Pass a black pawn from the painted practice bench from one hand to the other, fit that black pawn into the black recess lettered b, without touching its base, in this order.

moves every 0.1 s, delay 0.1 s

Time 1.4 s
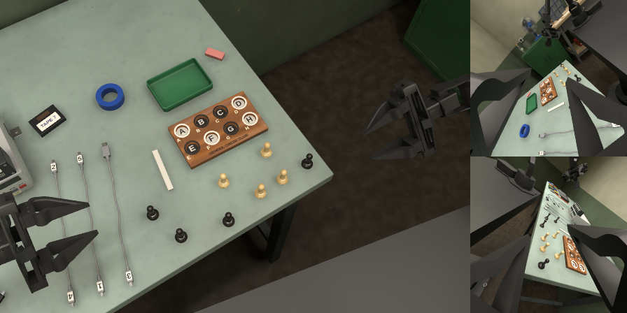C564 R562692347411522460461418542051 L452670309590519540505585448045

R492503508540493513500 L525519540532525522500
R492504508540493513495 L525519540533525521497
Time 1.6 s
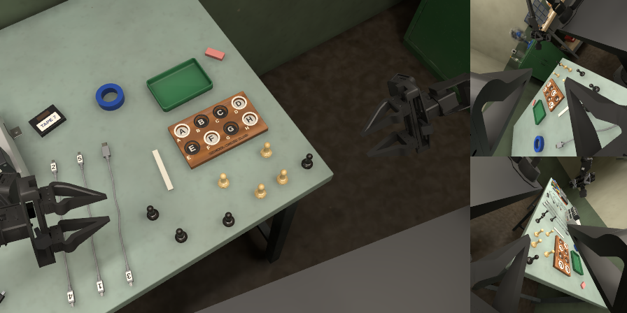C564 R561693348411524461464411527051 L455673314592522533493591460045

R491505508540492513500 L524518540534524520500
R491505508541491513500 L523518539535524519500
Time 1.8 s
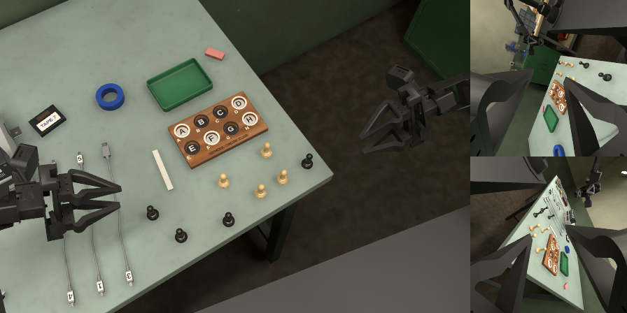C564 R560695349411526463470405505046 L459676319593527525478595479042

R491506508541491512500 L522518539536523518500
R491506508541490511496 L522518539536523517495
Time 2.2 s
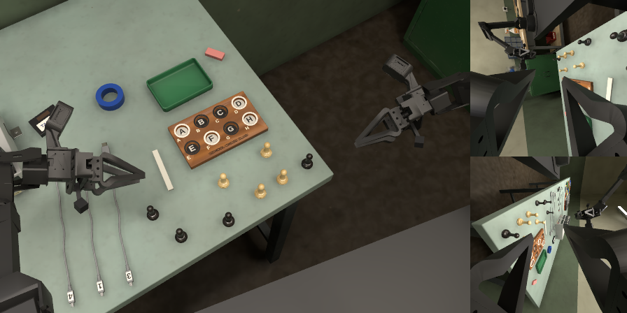C564 R559698352411532466483410460042 L465682331592537514461589523037

R491507507540488510500 L524516540538523514500
R491508508540488510500 L524516540538522514497
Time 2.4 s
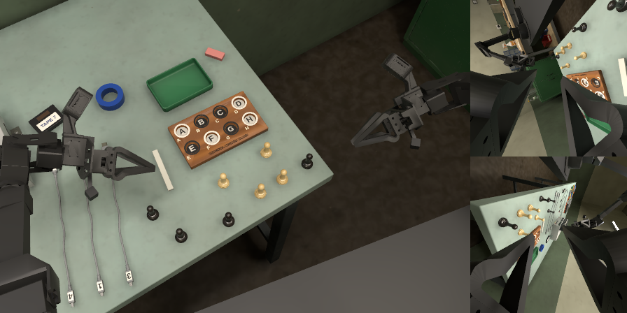C564 R558700352412535468490420441039 L469685336591541510459579545034

R491509508540487510500 L524515540539522513500
R491510509540487509495 L523515541539522513500
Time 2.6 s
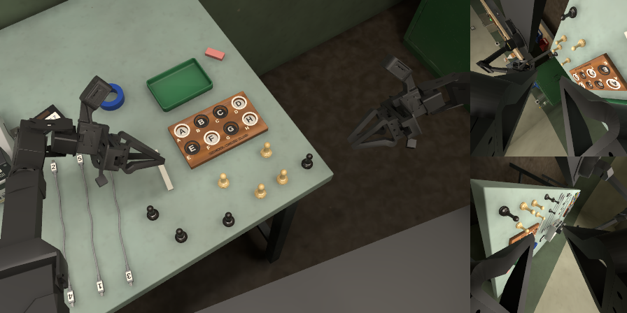C564 R557702353412537469499435424039 L472688342589545508460565565031

R491510509540486508500 L523515541539523512500
R490510509540486508500 L523516541538523512496
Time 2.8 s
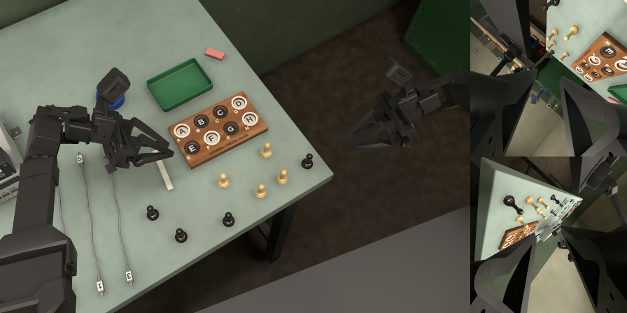C564 R556705355413541472509457410034 L476692349586550507468543585027

R489512507538486507500 L522515539537522511500
R487515506535487507500 L520513536534520510500
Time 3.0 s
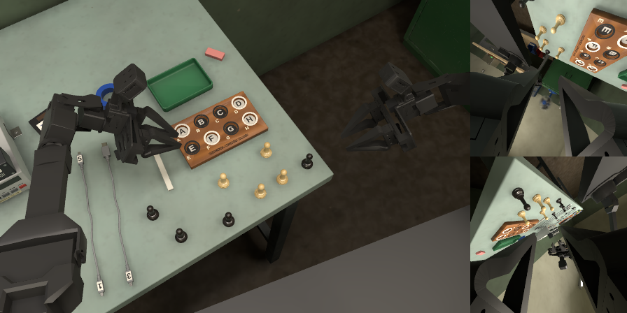C564 R555707356414544474518478404034 L480695355584554507477524594027

R484517503528489506500 L517508530528516508500
R481519500519492504497 L513504523521512506500
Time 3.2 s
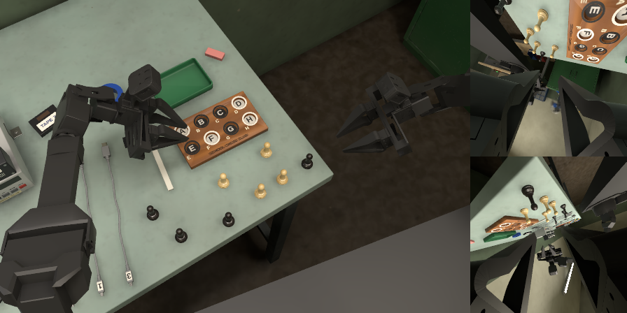C564 R553710356414545475523490403034 L482697358583556507483512598027

R481516499511496503497 L509500516514508504500
R482512498506498502500
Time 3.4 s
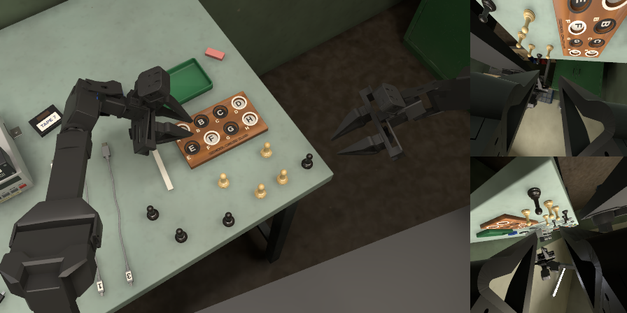C564 R551714356415546475527498404031 L483699361582557507488503599027

R486507499
R489501500
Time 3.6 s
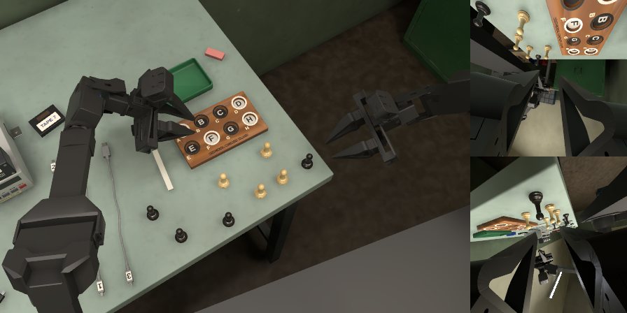C564 R549716356415547476527499404031 L484699361581558507490502599027

hold
hold
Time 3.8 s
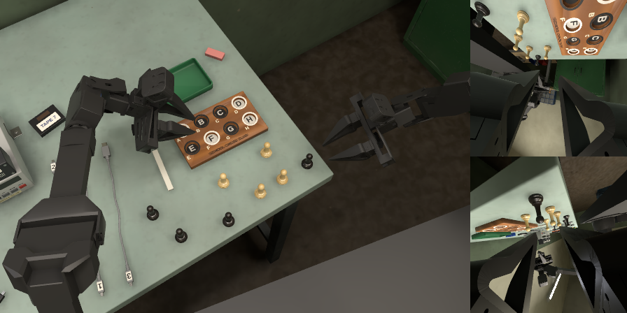C564 R549717355415547476527500404031 L483699361581558507490501599027

hold
R495495502
R491500502500500502500
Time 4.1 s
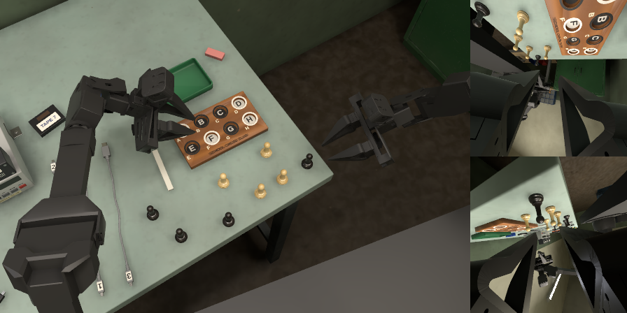C564 R548717355415547476527500404031 L483699361581558507490501599027

R487507503499500503500
R482514504498500503500
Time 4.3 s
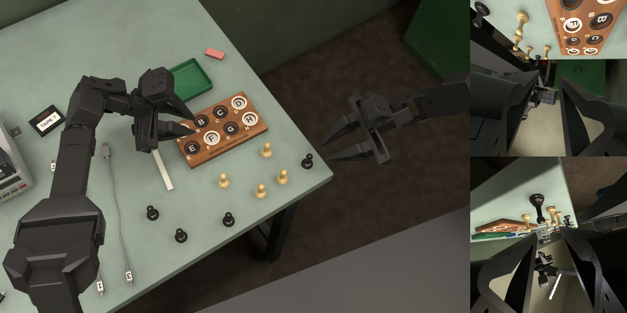C564 R547719356415546476527499404031 L484699361581558507490501599027

R479517504497499503500
R481514503
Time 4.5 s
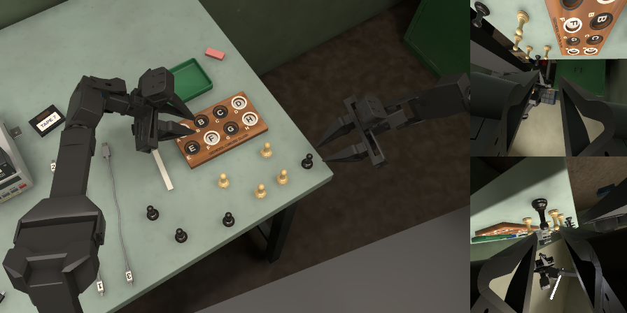C564 R545722357415546475527498404031 L484699361581558507490501599027

R485509502499500502500
hold
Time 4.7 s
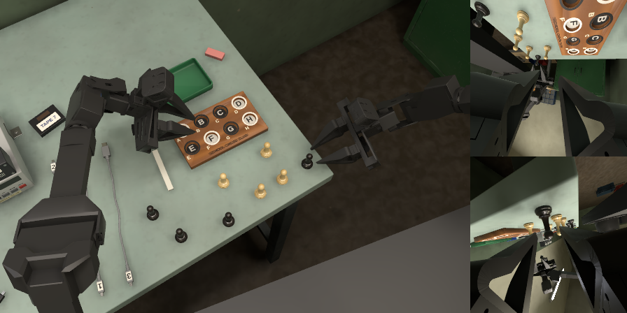C564 R543725357415545474527497404031 L484699361581558507490501599027

hold
hold
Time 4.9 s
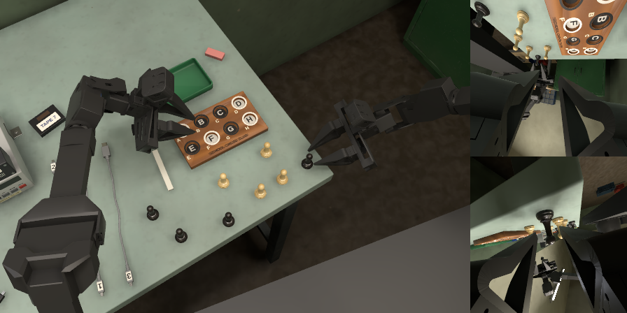C564 R543726357415545474527496404031 L484699361581558507490501599027

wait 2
R493496501
R491499500
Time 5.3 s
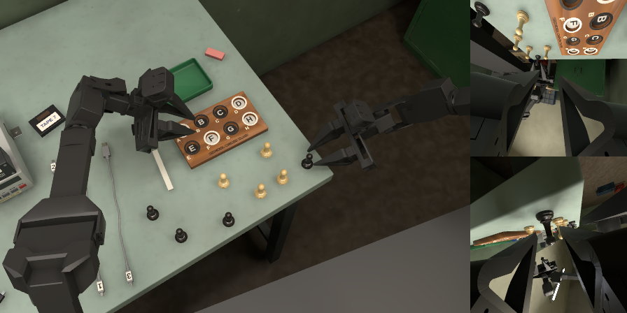C564 R542726357415545474527496404031 L484699362581558507490501599027

R491499500
hold
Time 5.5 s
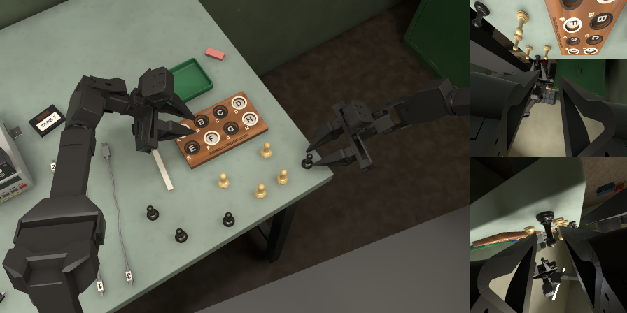C564 R542727357415545474527496404031 L484699362581558507490501599027

hold
hold
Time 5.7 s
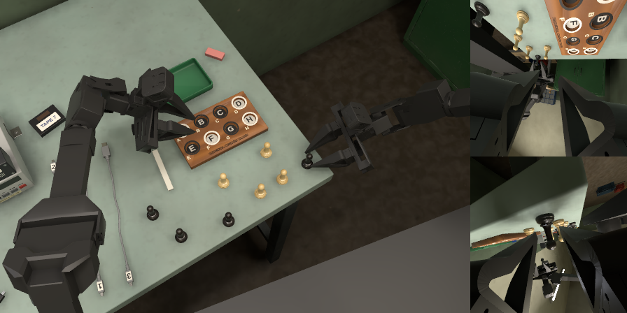C564 R541727357415545474527496404031 L484699362581558507490501599027

hold
R495494501501500502477
hold
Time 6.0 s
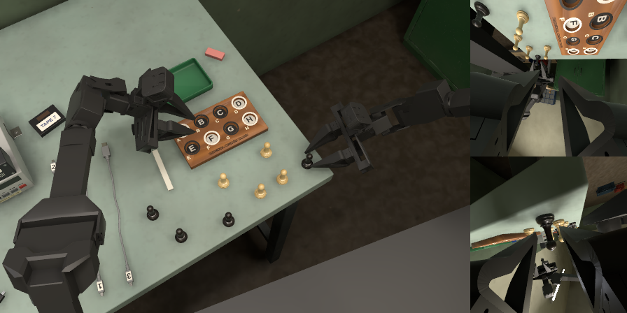C564 R541727357415545474527496404017 L484699362581558507490501599027

hold
R495494501501500502497
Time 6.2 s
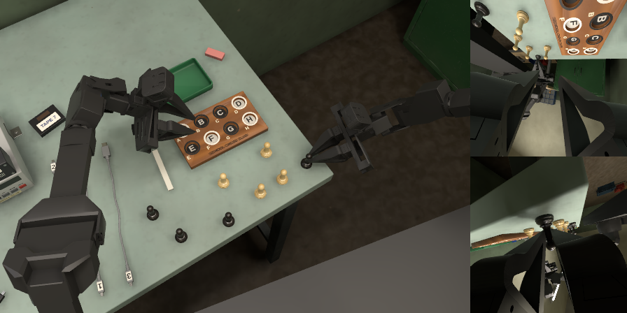C564 R541727357415545474527496404008 L484699362581558507490501599027

hold
hold
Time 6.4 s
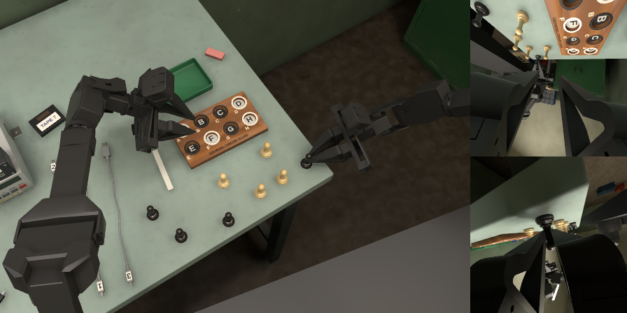C564 R541727357414545474527497404007 L484699362581558507490501599027

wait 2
R493476502502500504500
R491458502503500505500
R490443502
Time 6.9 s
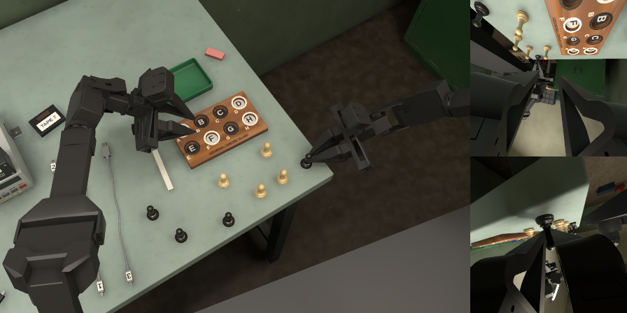C564 R541727357415545474527496404007 L484699362581558507490501599027

R488428503
R481423504504501507500
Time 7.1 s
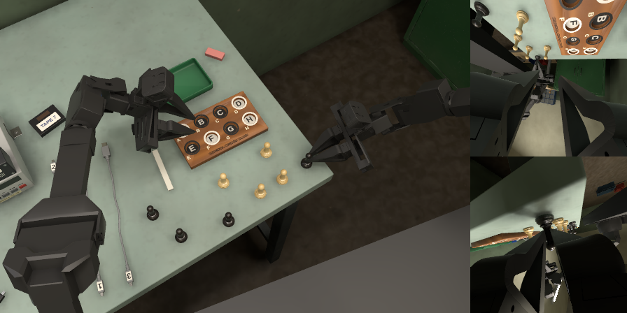C564 R541723356415546474527495404007 L484699362581558507490501599027

R473428505504501506500
R458447507503503504500
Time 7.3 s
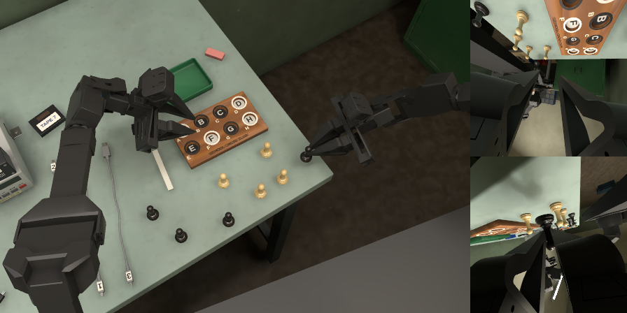C564 R538714357414545475526496404007 L484699362581558508490501599027

R444466509502505502500 L502494503
R431481511502507501500 L505497502502500500500
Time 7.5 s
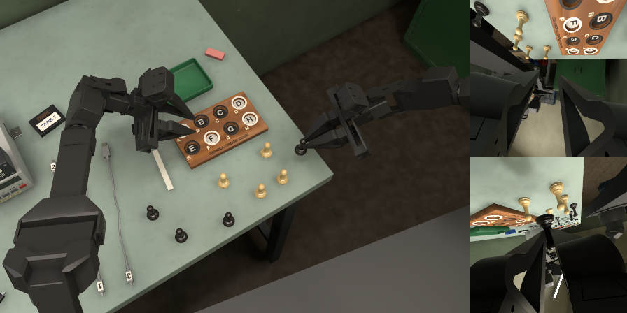C564 R531707359413544477524497403007 L484699362581558508490501599027

R425497511501508500500 L509500502
R427501511501508502500 L516503502501500499500
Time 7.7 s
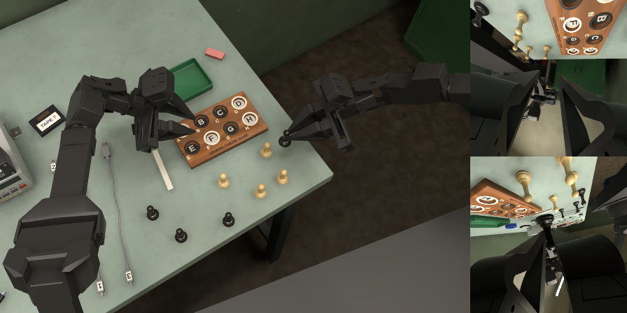C564 R520707361413545481519495402007 L484699362581558508490501599027

R434501509502508503500 L522506502501500499500
R448500508502507504500 L525506503
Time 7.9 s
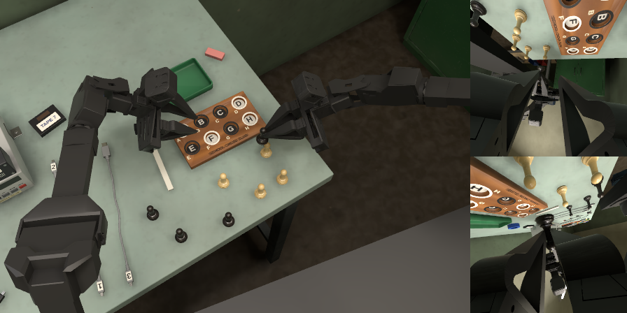C564 R512709362412545484516495401007 L486700362581558508490501599027

R461497506501505503500 L525506504
R475493504501503503500 L521504503
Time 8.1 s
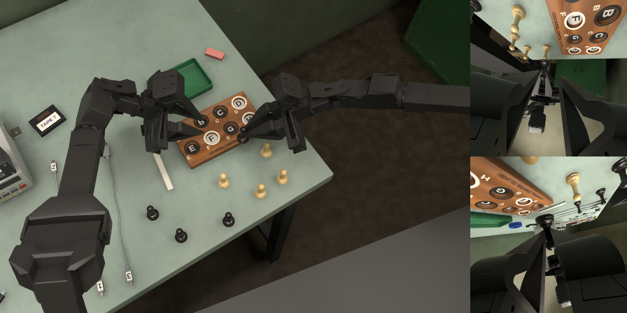C564 R504710363411545487512496401007 L489702362581558508490500599027

L515502503
R492489501 L510499502
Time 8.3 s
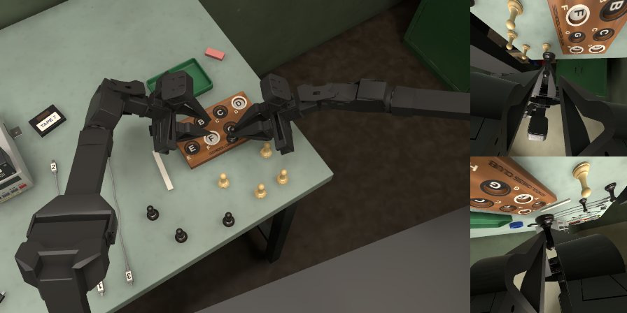C564 R501711364411545489510495401007 L493703363581558508490500600027

L506498501501499499500
hold
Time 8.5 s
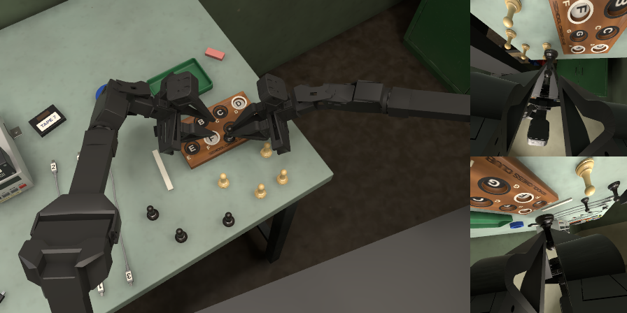C564 R500711364411545489510496401007 L493703363581558508490500600027

hold
hold
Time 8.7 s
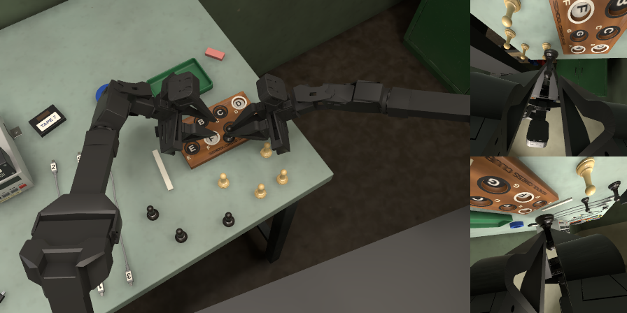C564 R500711364411544489510496401007 L494704363581558508489501599027

hold
L506485501502497498500
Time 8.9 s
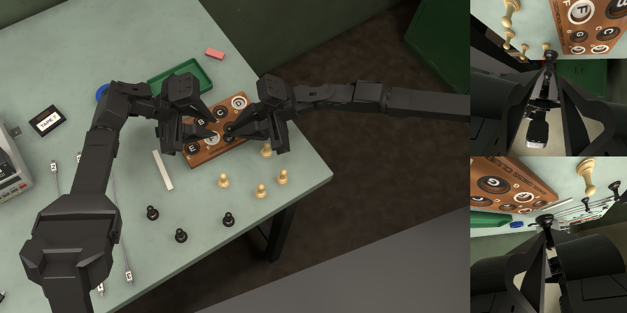C564 R500711364411544489510496401007 L494704363581558508489501599027

L510478501502495497500
L514478501501493496500
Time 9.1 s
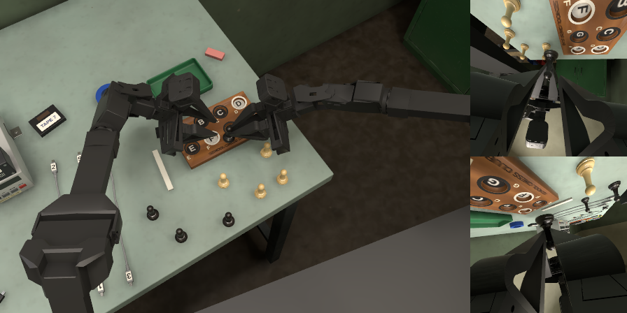C564 R500711364411544489510496401007 L495705363582557510486503599027

L517479501501492496500
L515488502501494497500
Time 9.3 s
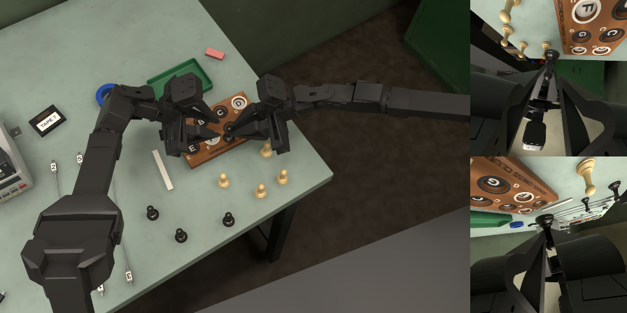C564 R500711364411544489510496401007 L497705363582556512482505598027

L512498502500497498500
L508499501
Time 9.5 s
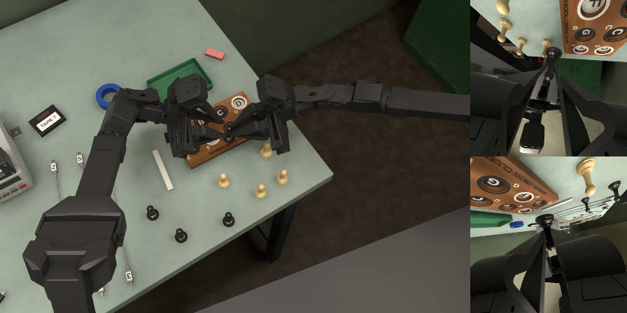C564 R500711364411544489510496401007 L498705363582555513481505598027

L505498501
hold
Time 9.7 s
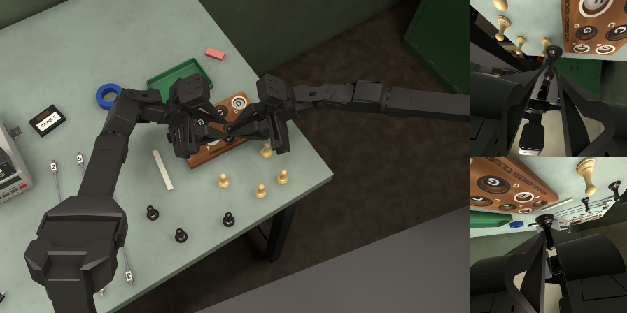C564 R500711364411544489510496401007 L499706363582555513481505598027

hold
hold
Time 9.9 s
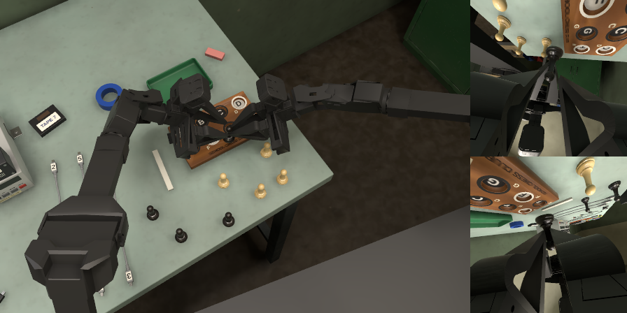C564 R500711364411544489510496401007 L499706363582555513481505598027

hold
L504498501
L506499501
L506499501
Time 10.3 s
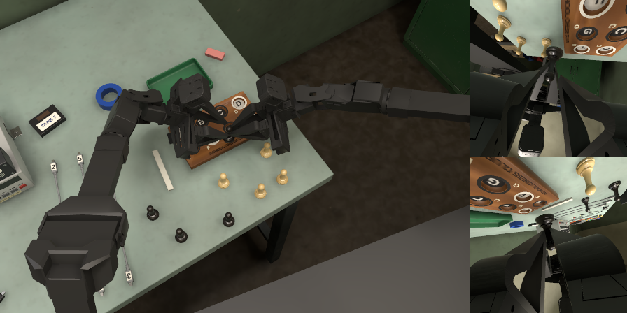C564 R500711364411544489510496401007 L499706364582555513481505598027

L505498501
hold
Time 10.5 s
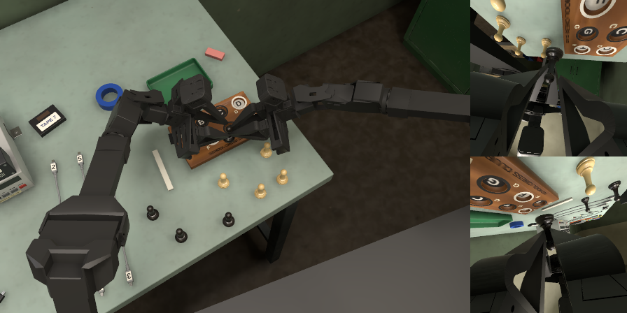C564 R500711364411544489510496401007 L500707364582555513481505598027

hold
hold
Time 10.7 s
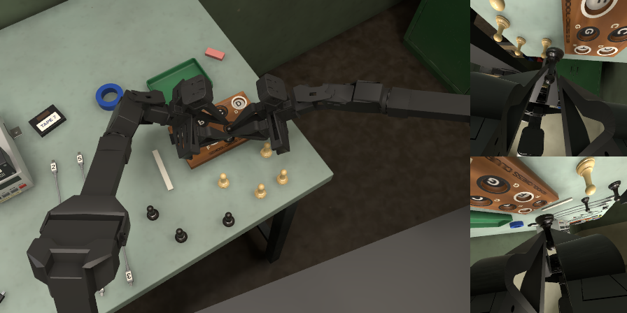C564 R500711364411544489510496401007 L500707364582555513481506598027

L502496501501499500483
hold
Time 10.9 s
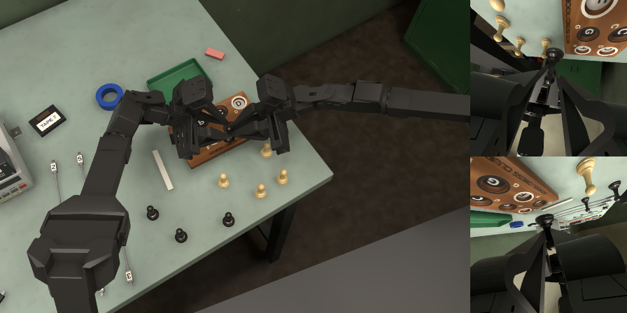C564 R500711364411544489510496401007 L500707364582555513481505598012

hold
L502495501501500499497
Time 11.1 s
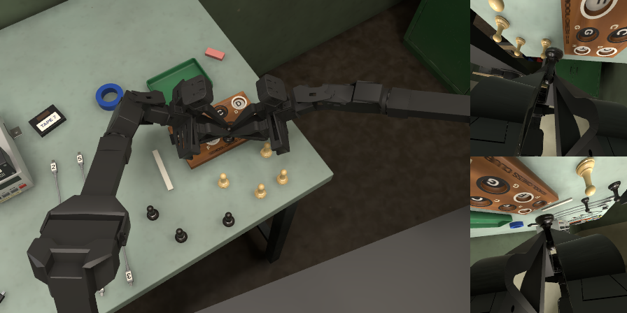C564 R500711364411545489510496401007 L500707364582555513481506598012

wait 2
R497488500501501503525
hold
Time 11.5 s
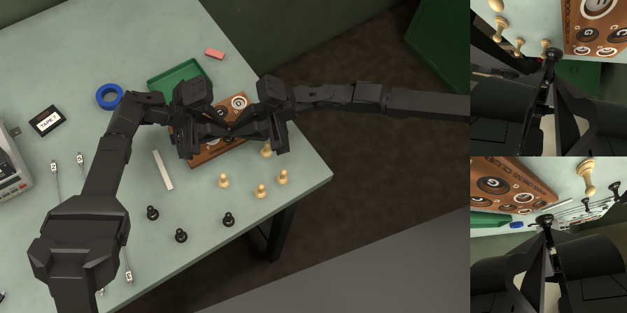C564 R500711364411545489510496401009 L500707364582555513481506598012

R497488500
hold
